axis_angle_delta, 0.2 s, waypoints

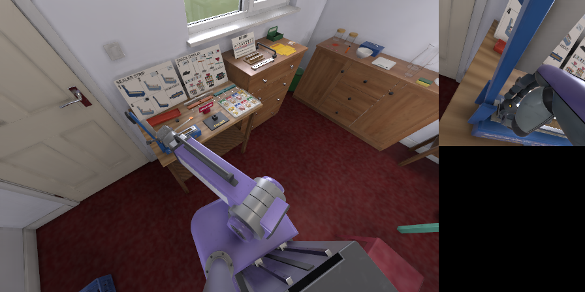R 633 219 91, 5 10 -99, 100 -6 5, 19, tips 16 30 121, 23 63 122, 6 64 122, -9 30 74, -17 31 64. Base. Camera 19 142 831, 49 -23 -84, -43 -90 0

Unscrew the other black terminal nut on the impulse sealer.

position: 0.1 -0.2 0.0; rotation: 0.02 -0.01 1.00 22.5; gripper: 0.4; thumb: 0.1 2.4 -1.0; index: -0.1 -0.8 -0.2; middle: -0.1 -1.0 -0.4; ring: 0.0 -0.1 -0.4; little: 0.1 -0.1 -0.4
base: 0.0 0.0 0.0
